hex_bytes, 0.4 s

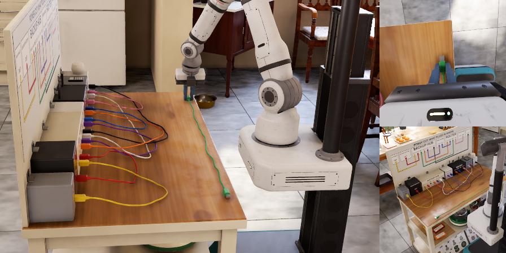R 17 696 2050, -4 97 26, 99 0 13, 14. Base. Camera 1471, 1 37 93, 100 -3 0

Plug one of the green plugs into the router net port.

7DD6D266D87980F672FFF800800800
